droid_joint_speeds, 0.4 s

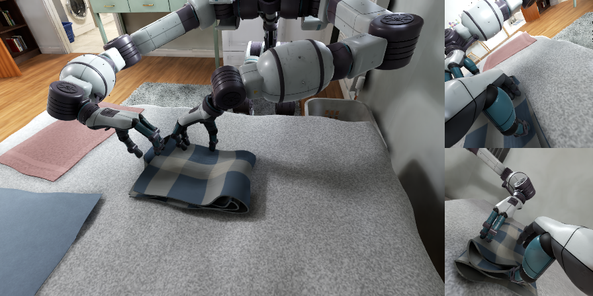R joints 106 52 -57 73 131 -75 -77, 859 -290 87, 3 42 -91, 7 90 42, 66, tips 21 15 153, 30 101 155, 6 101 154. L joints 131 20 -97 90 105 -49 -32, 757 -169 40, 0 0 -100, 7 100 0, 71, tips 21 -12 153, 30 -103 155, 5 -104 154. Torso joints 125. Camera 1357 73 544, -75 -20 -63, -22 97 -5

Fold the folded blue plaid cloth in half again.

[0.00, 0.00, 0.00, 0.00, 0.00, 0.00, 0.00, 0.45, 0.000, 0.000, 0.000, 0.000, 0.000, 0.000, 0.000, 0.000, 0.000, -0.01, 0.00, 0.00, 0.00, -0.01, 0.00, 0.00, 0.41, 0.000, 0.000, 0.000, 0.000, 0.000, 0.000, 0.000, 0.000, 0.000, 0.000]
